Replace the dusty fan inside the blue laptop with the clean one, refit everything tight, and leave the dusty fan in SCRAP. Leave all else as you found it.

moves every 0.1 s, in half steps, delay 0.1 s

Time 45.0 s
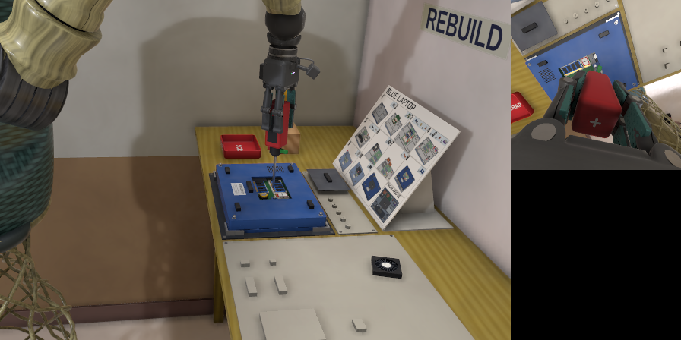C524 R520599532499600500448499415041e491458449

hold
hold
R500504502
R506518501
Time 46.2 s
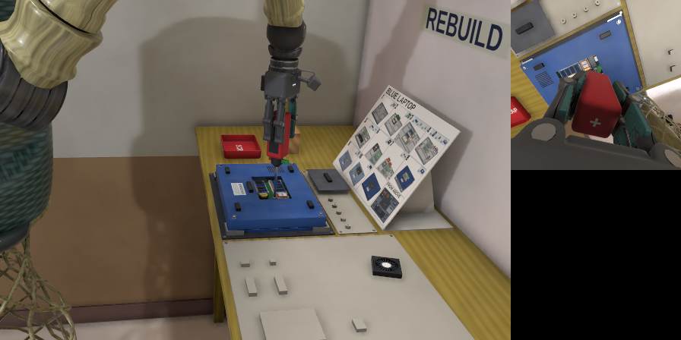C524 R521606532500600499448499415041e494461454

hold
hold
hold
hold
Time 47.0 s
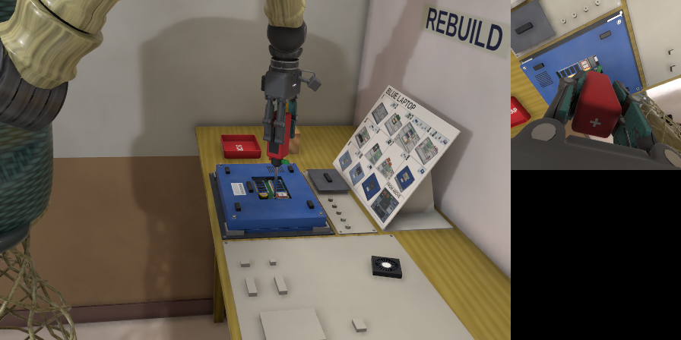C524 R521605532500600499448499415041e494461454

hold
hold
hold
R500516500
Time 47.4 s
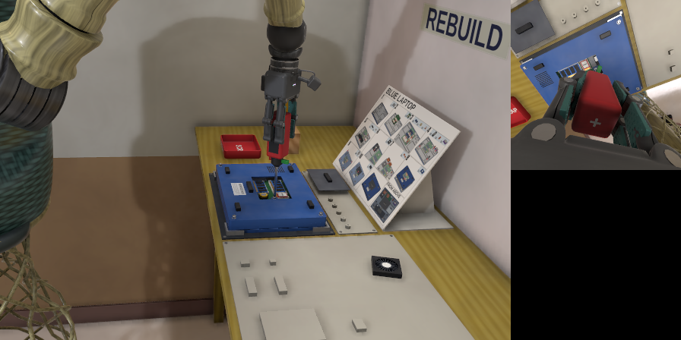C524 R521605532500600499448499415041e494461454

hold
hold
hold
R500516500
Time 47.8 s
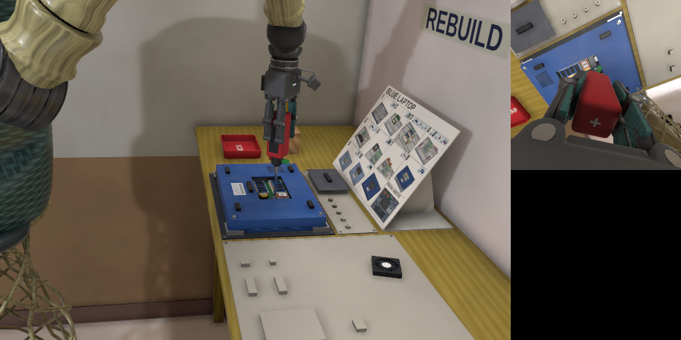C524 R521605533500600499448499415041e494461454

hold
hold
hold
R500516498
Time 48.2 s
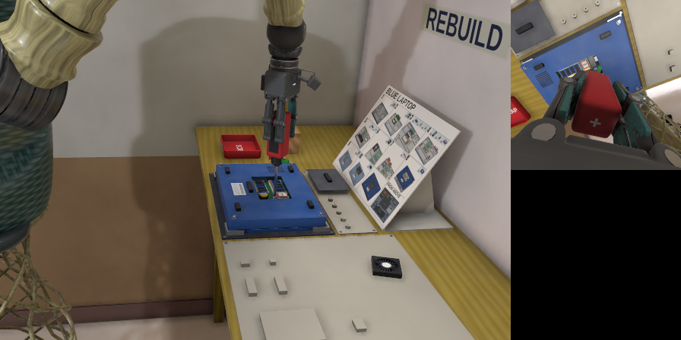C524 R521605533500600499448499415041e494461454

R500516498
hold
hold
hold
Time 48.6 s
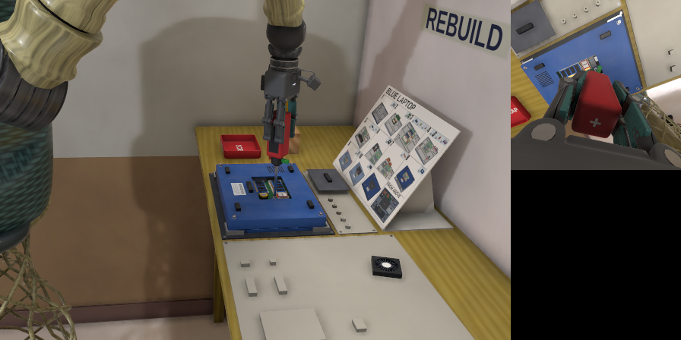C524 R521605532500600499448499415041e494461454

hold
hold
hold
hold
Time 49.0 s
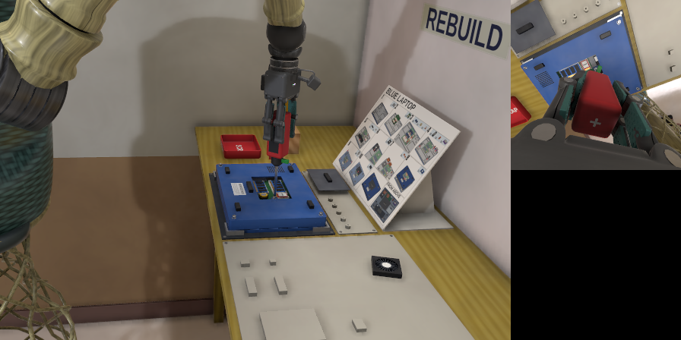C524 R521605532500600499448499415041e494461454

hold
R500508500
R500500500
R498494500
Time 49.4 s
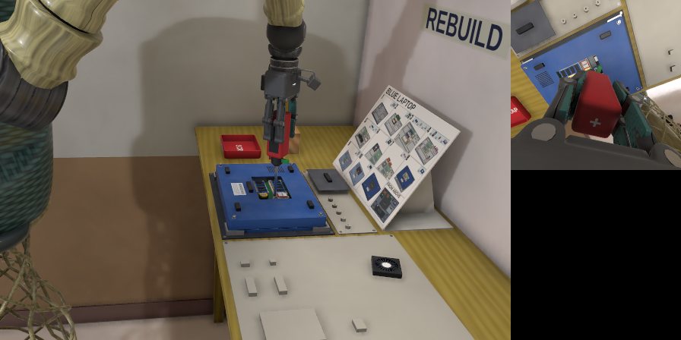C524 R521605532500600499448499415041e493461453

R493488504
R490474509
R487466515500498502500
R499470533500490500500
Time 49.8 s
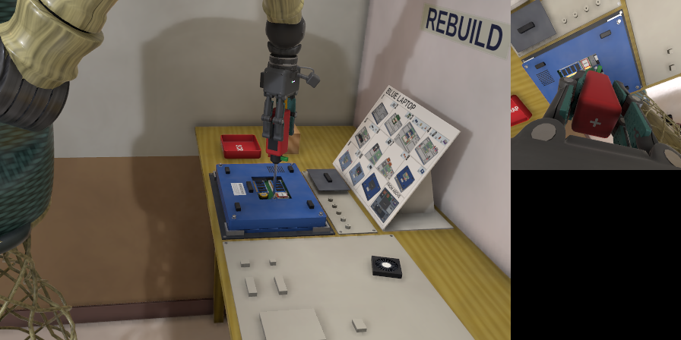C524 R520602534499600499448499415041e492459452

R513480555500480500500
R521490573500474500500
R526496586500470500500
R527496590502468500500
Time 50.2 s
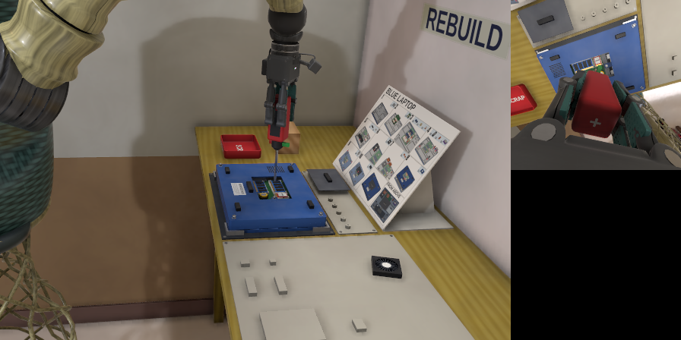C524 R523598547499600499463499407041e497464460

R529494590502468500500
R529494590502468500500
R529496590502468500500
R526496584502470500500
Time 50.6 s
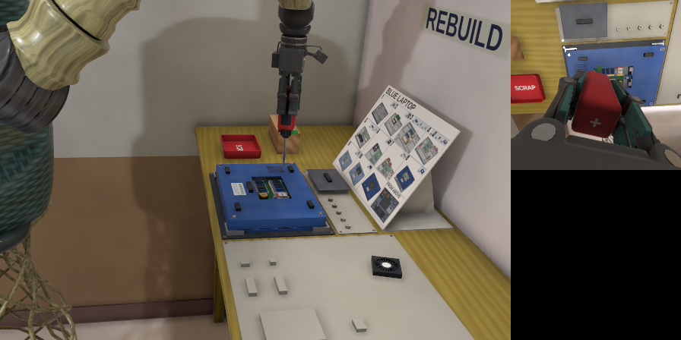C524 R530597567499600499487499401041e503473473

R524494575502474500500
R517494556501480498500
R511496537500486498500
R504496518500492500500
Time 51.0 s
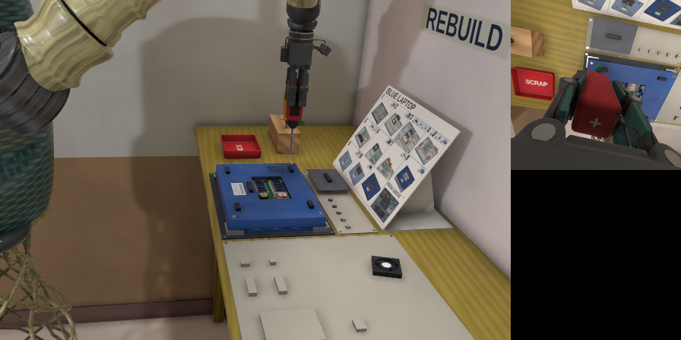C524 R535597581500600499505499400041e506479482

hold
hold
hold
R499500502
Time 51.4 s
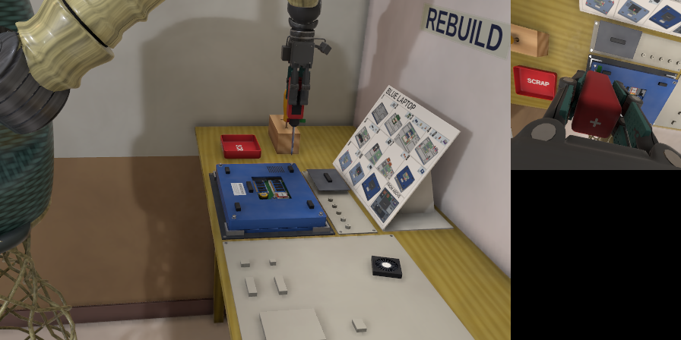C524 R535597583499600499507499400041e506480482

R503512503
R505524503
R505530503
R502530501
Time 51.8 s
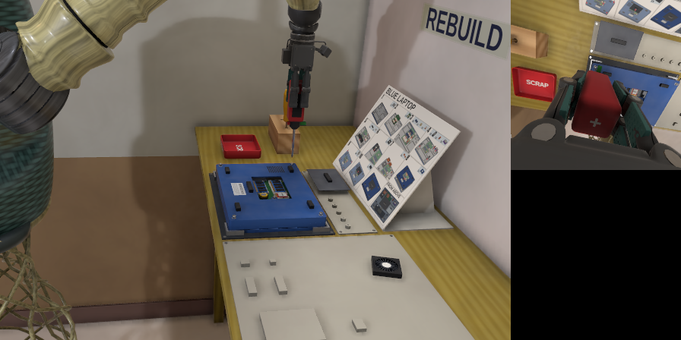C524 R536601583499600499507499400041e507482484

R498522500
R498514500
R500514500
R500516500
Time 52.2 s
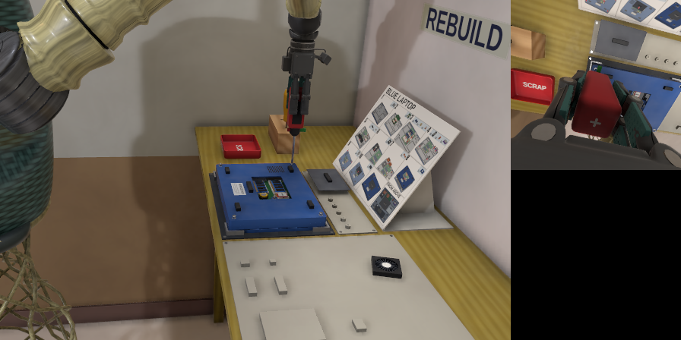C524 R536604584500600499507499400041e508483485

hold
hold
hold
hold
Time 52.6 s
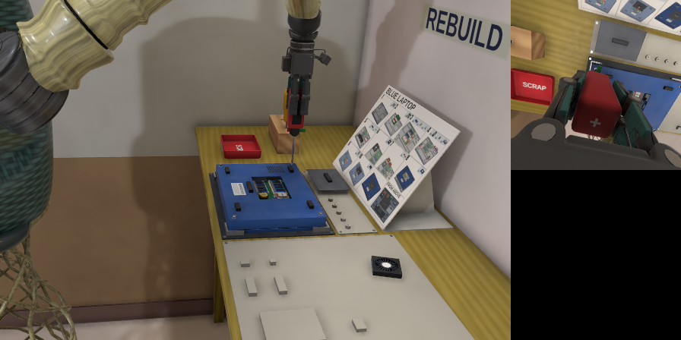C524 R536604584500600499507499400041e508483486

hold
hold
R500518500
hold
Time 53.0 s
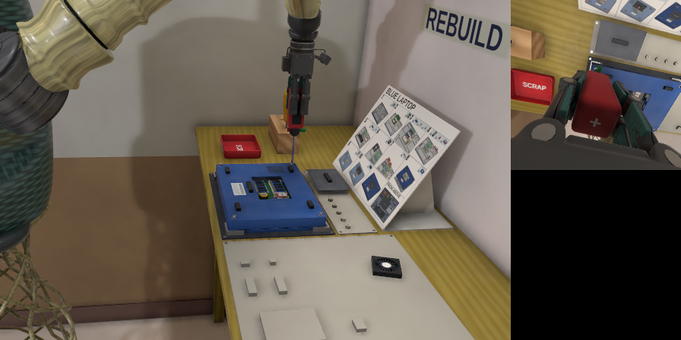C524 R536604584500600499507499400041e508483486

hold
R502520500
hold
R500520498502500500500
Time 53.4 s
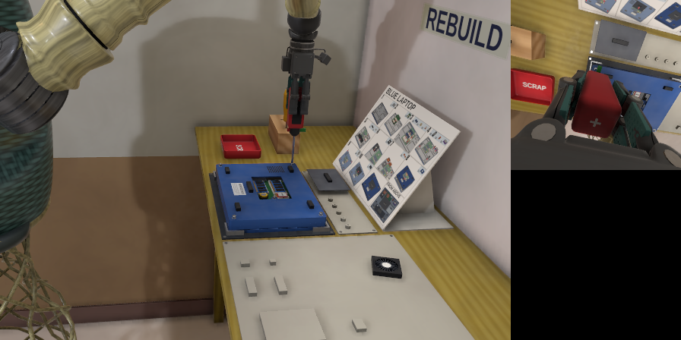C524 R536604584499600499507499400041e508484486

hold
hold
R502520500
hold
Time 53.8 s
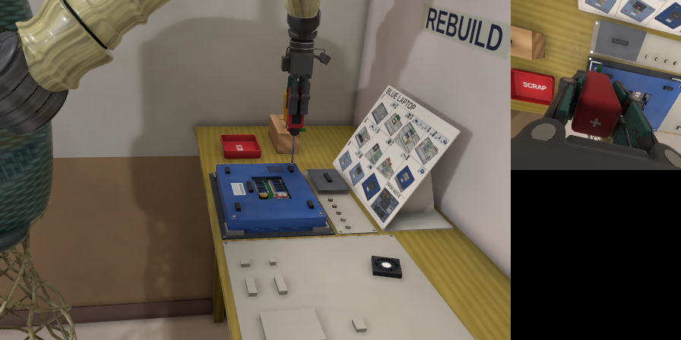C524 R536604583500600499507499400041e508483485

hold
R500520500
hold
hold
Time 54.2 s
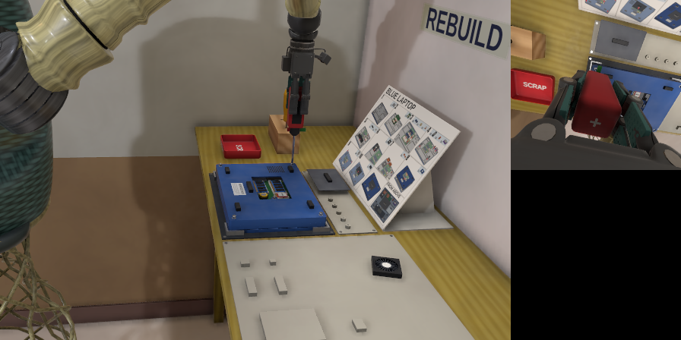C524 R536604583500600499507499400041e507483485

R502520500
hold
hold
hold
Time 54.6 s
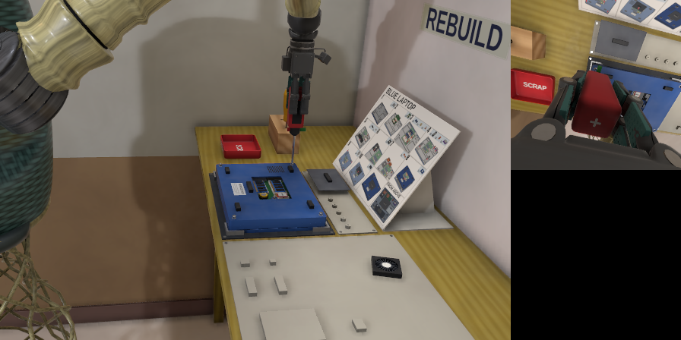C524 R536603583500600499507499400041e508483485

R500520500
hold
hold
hold
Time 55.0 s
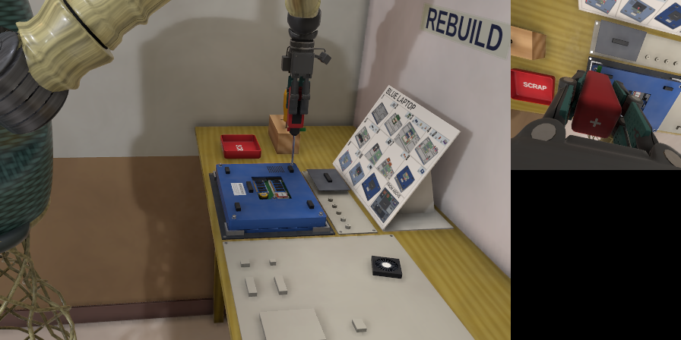C524 R536603583500600499507499400041e507483485

hold
hold
hold
R500510500
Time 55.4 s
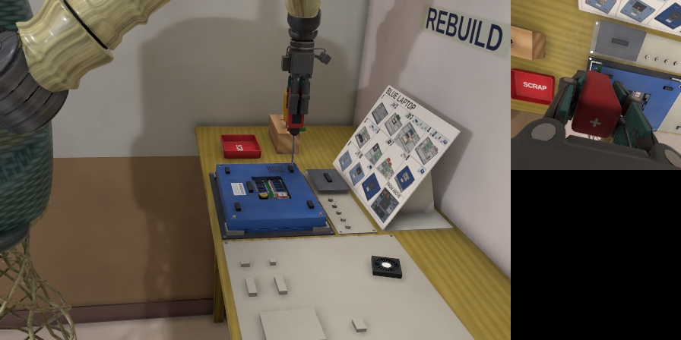C524 R536603583500600499507499400041e507483485

R500504500
R498498499
R492490500
R486474501
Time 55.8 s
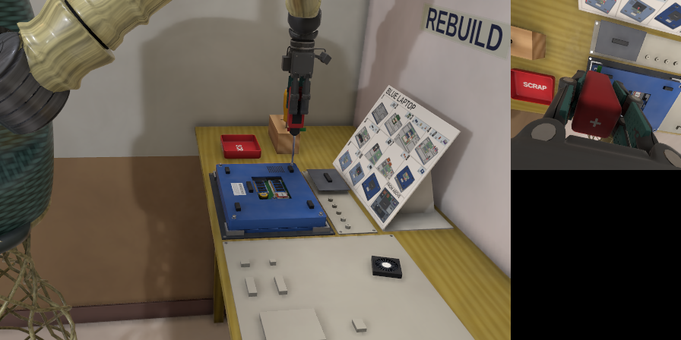C524 R536603583500600500507500400041e507482485

R480458511
R477452540
R475454569
R471458589498498500500
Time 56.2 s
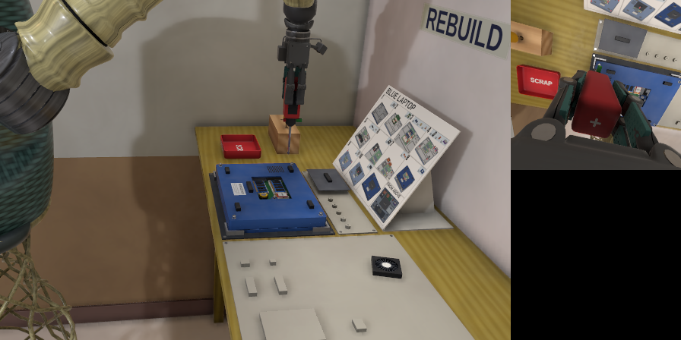C524 R531595589500600500507500400041e503480489

R471458595
R473456595502498500500
R475456594
R478464598502498500500
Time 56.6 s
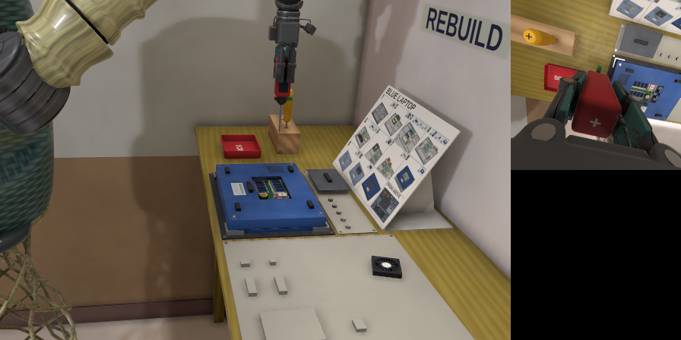C524 R526586610499600499508499400041e497482505

R481472603
R488484606500498498500
R496494606
R508508603502498500500
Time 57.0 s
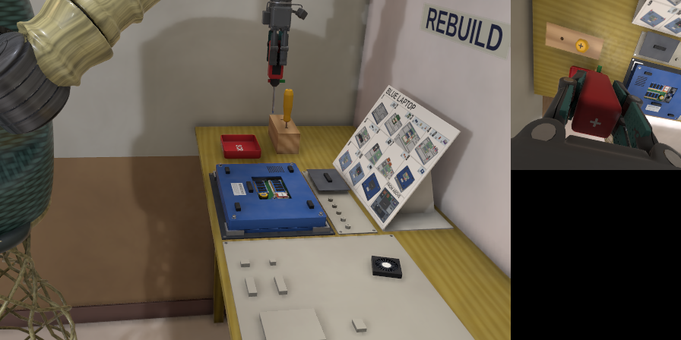C524 R522580633500600499510499401041e490493525

R521522598502498500500
R533534587
R538538575501498498500
R533532554
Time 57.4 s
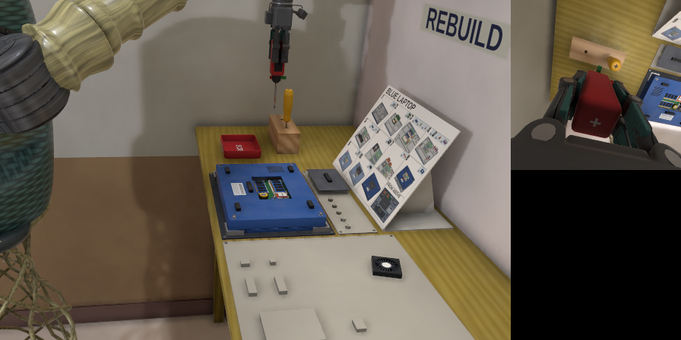C524 R527586654499600499511499401041e484517545

R524522533
R514510515
hold
hold
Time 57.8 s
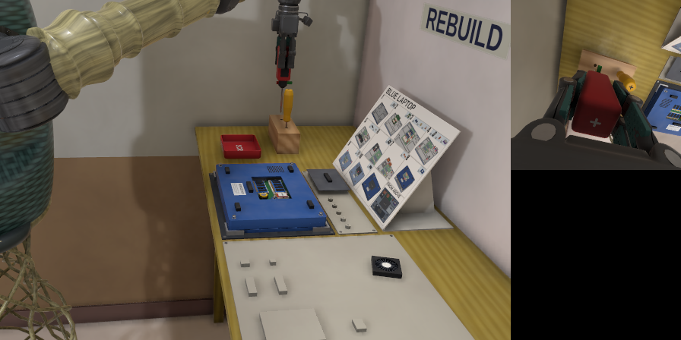C524 R531591661500600499512499401041e481528552

R501496498
R502498500
R505508503
R507518504
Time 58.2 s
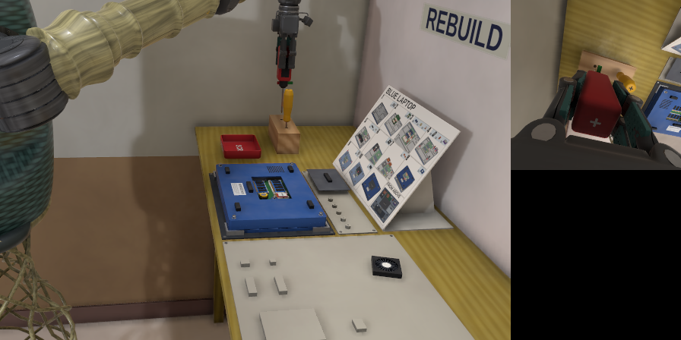C524 R532591661500600499512499401041e481529552

R507524504
R502526501
R500524500
R498526499
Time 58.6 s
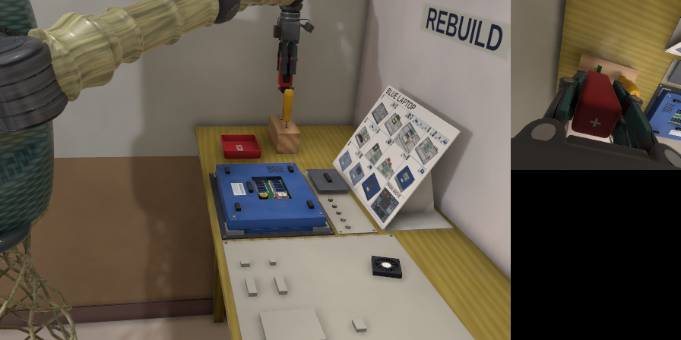C524 R533597661500600499512499401041e481534553

R498538500
R500550500
R502550500
R502540500
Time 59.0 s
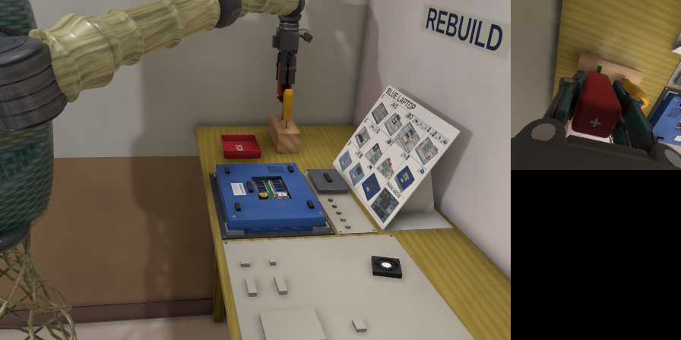C524 R533607661500600499512499401041e482537553

R500526500
R500518500
R500508500
hold
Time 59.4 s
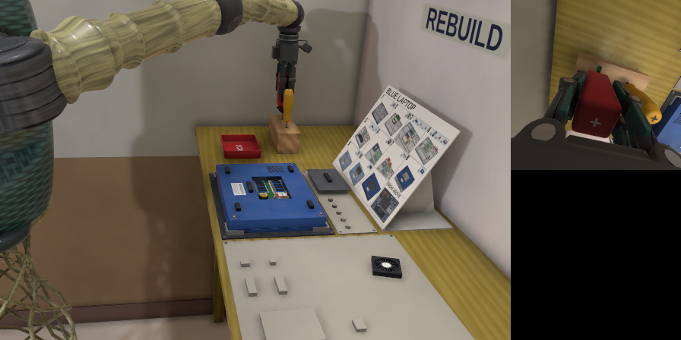C524 R533612661500600499512499401041e482540554

hold
R500500500500500500522
hold
hold
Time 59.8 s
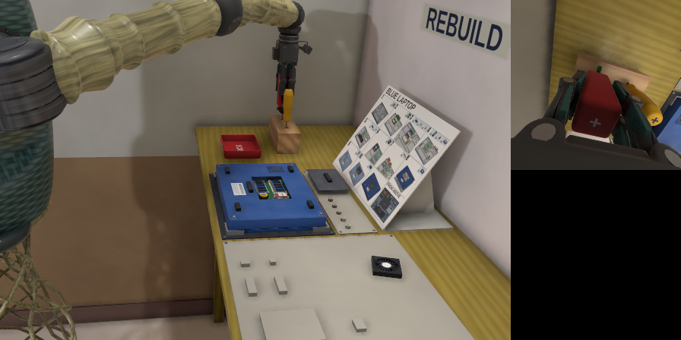C524 R533613661500600499512499401058e482540554

hold
R498490500
R498472500
R498448499
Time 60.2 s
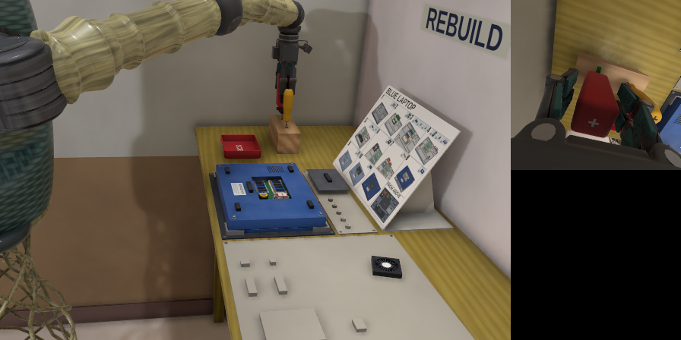C524 R533610662500600499512499401064e482539554

R500424498
R498414490500502500466e504452483
R491424471500510500500e523414458
R488448449500518500500e534392435
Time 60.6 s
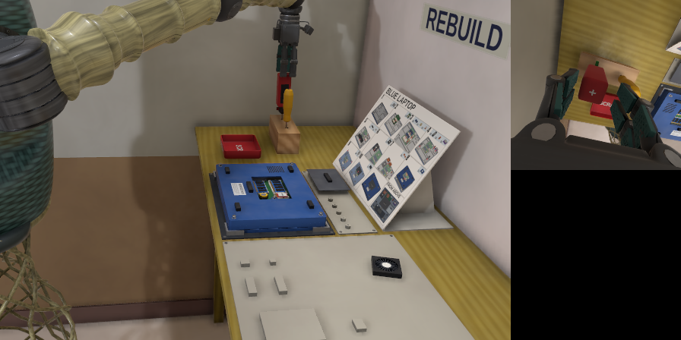C524 R532593659500600499508499400045e484526549

R486474431500522500500
R482494422500524500500
R480508412500526500500
R478514406500524502500
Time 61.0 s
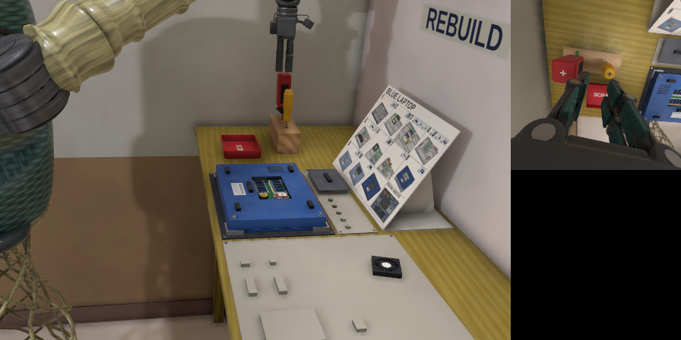C524 R529591642501600500490500400030e491503532

R480518412500528502500
R483522428499532502500
R483532428498534500500
R481538418500536500500
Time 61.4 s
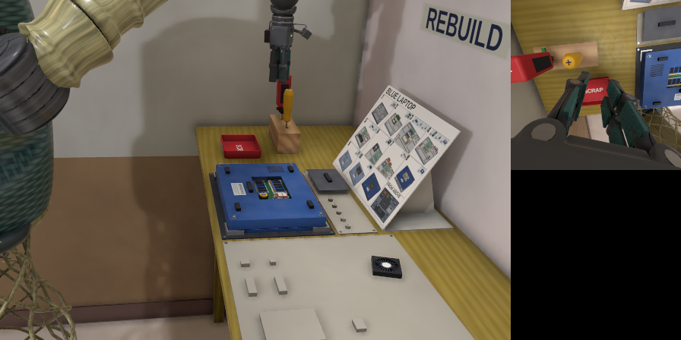C524 R525596624501600500467500406030e492489519

R480540406500536502500
R480538404499534502500
R481540408498534500500
R479542408498534500500
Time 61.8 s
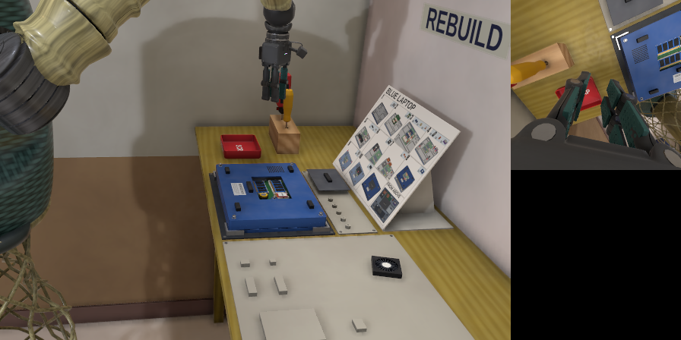C524 R520606603500600500443500418029e491479508

R477540409500534500500
R478540406500534500500
R481540408500534500500
R479542408498534500500
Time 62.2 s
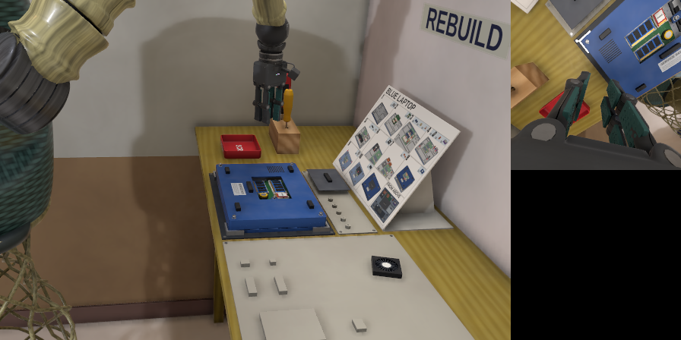C524 R515615582500600501423501436029e488471502

R477540409498534500500
R479540408498534500500
R479542408500534500500
R478542406500536500500
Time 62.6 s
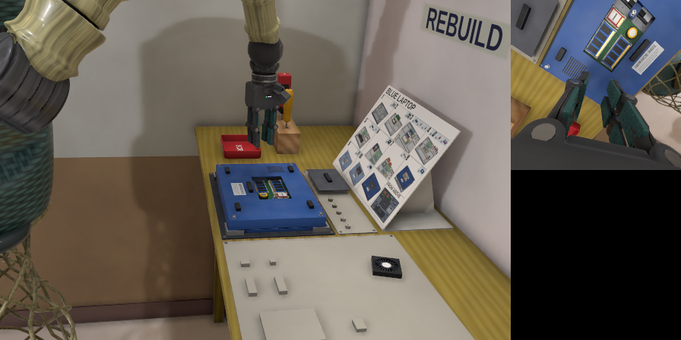C524 R511624562500600501409501459029e484467499

R479538410500534500500
R481536418498530500500
R485530436498524500500
R490520455498516500500
